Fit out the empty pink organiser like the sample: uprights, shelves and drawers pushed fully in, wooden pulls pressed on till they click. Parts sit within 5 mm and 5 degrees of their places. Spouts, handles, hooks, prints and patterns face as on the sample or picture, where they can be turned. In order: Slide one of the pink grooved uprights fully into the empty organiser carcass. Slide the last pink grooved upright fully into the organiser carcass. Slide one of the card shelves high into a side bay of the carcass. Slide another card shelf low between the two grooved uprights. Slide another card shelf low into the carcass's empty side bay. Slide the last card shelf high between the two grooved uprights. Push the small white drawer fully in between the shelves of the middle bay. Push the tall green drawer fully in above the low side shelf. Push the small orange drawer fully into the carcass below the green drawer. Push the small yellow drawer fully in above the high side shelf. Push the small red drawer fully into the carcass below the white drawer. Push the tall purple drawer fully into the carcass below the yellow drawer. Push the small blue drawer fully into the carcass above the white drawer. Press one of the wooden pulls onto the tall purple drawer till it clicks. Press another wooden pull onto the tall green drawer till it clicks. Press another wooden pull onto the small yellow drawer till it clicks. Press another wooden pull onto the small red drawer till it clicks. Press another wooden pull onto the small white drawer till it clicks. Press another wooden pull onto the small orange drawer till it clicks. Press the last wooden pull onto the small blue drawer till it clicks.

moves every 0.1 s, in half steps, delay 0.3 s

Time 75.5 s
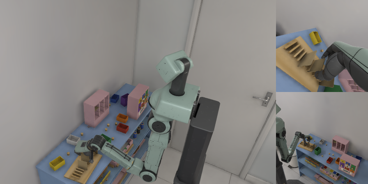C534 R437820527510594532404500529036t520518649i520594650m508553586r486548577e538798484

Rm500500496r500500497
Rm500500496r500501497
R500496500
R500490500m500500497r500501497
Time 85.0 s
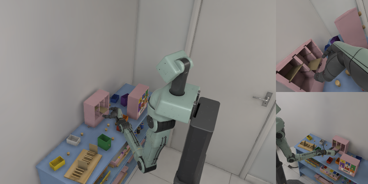C534 R464813627415532542543496590047t519511649i519601650m508552589r486549579e536797496

R477500491
R482500501500498500500
R489500505
R493498503
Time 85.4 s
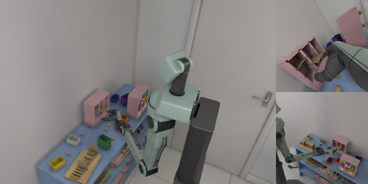C534 R460813621413533538539496592047t519511649i519601650m508552589r486549579e537798494

hold
Ri501500500
hold
R496500501
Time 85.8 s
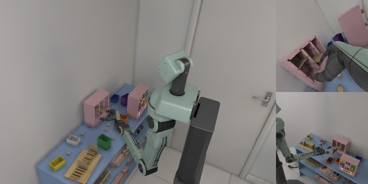C534 R459813621413533538539496592047t519511649i519601650m508552589r486549579e536798494

R489500505
R483500508
R476502511
R472502512
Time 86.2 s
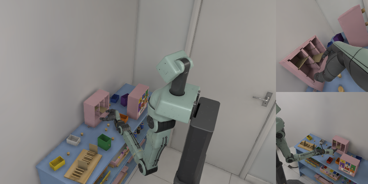C534 R458813622413533538539496592047t519511649i519601650m508552589r486549579e536798495

R472500514
R474500512i501500501
R480500509
R487500506
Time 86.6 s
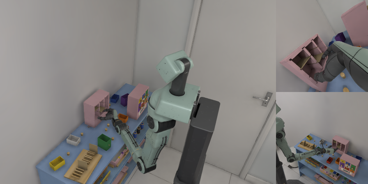C534 R453813624413532538539496592047t519511649i519601650m508552589r486549579e533797499

Ri501501500
R492500501
hold
Ri501502500
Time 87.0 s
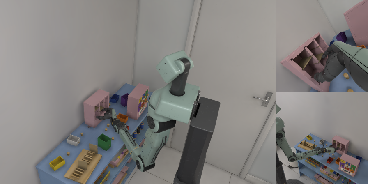C534 R452813625413533538539496592046t519511649i519600650m508552589r486549579e532797500

Rt500499500i501504500
R498500498
R507500495i501504500
R522502487t500499500
R534500477500498498500i499500500
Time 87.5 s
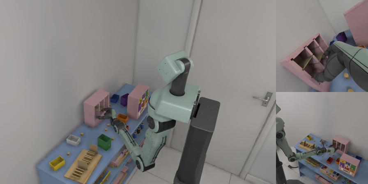C534 R452813625413532538539496592048t519510649i520603650m508552589r486549579e532797500

R529494464503492490500i499499500
R517490454509486479500i499498500
R503488450510484471500
R495488453510482471500
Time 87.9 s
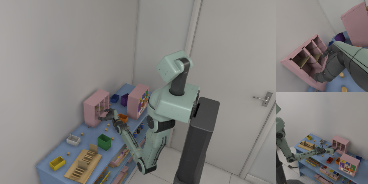C534 R457812619414537535534492594049t519510649i519604650m508552589r486549579e536798494

R490488454512480471500
R488488454512480471500
R488488454510480471500
R488488456510480471500
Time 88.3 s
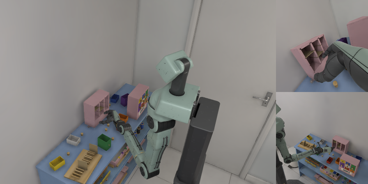C534 R457811609419551528520479596049t519510649i519603650m508552589r486549579e539798488

R488490458510480471500
R488490458510478473500
R488490458510478473500
R490492458510480473500
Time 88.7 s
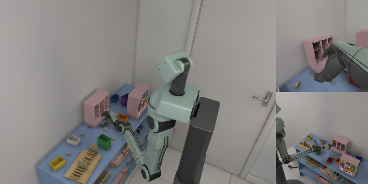C534 R455809599429567522500469595049t519510649i519603650m508552589r486549579e541798485

R490492458510478473500
R488494458510478473500
R488494460510478473500
R488496460510478473500
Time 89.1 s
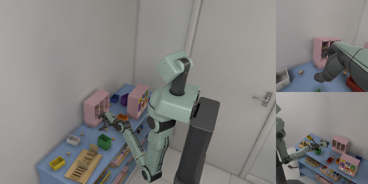C534 R453808589441579517478464591049t519510649i519603650m508552589r486549579e541798484

R490496460510478473500
R490496458510478473500
R488496458510478473500
R488498460510476473500
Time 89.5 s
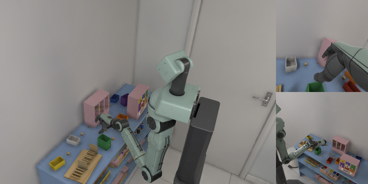C534 R451807580456588516456464582049t519510649i519603650m508552589r486549579e541798484

R490500460510476473500
R490498460510478473500
R490498458510478473500
R492500458510476473500
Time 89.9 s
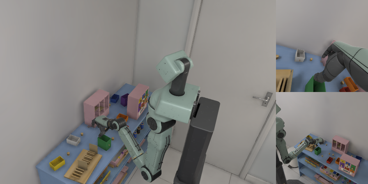C534 R449807571473595517436469570049t519510649i519603650m508552589r486549579e540798485

R492502458510476475500
R492500458510478475500
R492500458510478473500
R492502458508476473500
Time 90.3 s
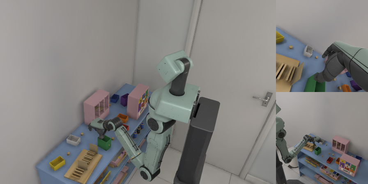C534 R448807562489597522419478555049t519510649i519603650m508552589r486549579e538798487

R492506458508478475500
R493508463509480477500
R496510473507484483500
R496510483503490490500
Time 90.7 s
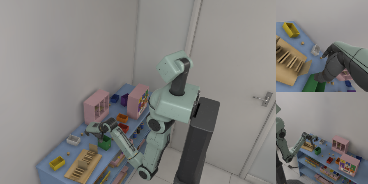C534 R447808553504596528408492539049t519510649i519603650m508552589r486549579e535798488

R499506492501496496500
R500502498
hold
hold
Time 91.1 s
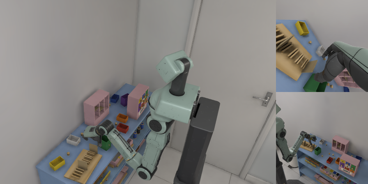C534 R447809549510594533405500531049t519510649i519603650m508552589r486549579e534798488

hold
R500508500
R500518500500502500500
R500530498
R500538498500502498500
R500538498
